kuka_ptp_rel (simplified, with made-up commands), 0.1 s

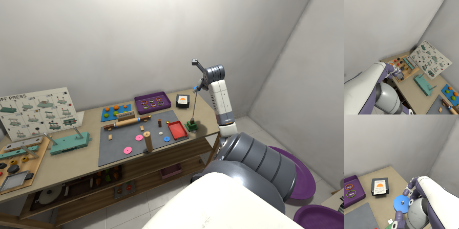R joints 6 41 44 111 19 -97 60, 424 -647 331, 48 6 -87, 12 -99 0, 22, tips 17 21 106, 17 72 108, 6 45 63, -10 43 56, -22 42 51. L joints 33 52 4 123 61 -88 90, 540 297 466, 39 -71 -58, -79 -58 18, 96, tips 15 12 123, 21 -106 124, 4 -106 125, -13 -107 122, -28 -104 102. Torso joints 806. Base. Head -49 42. Camera 105 -63 724, 49 -56 -67, -75 -66 0

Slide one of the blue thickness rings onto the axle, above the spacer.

R: PTP_REL {A1 -1.04, A2 -1.56, A3 0.04, A4 -0.27, A5 -0.73, A6 1.97, A7 -0.23}
R: GRIP(7.6)
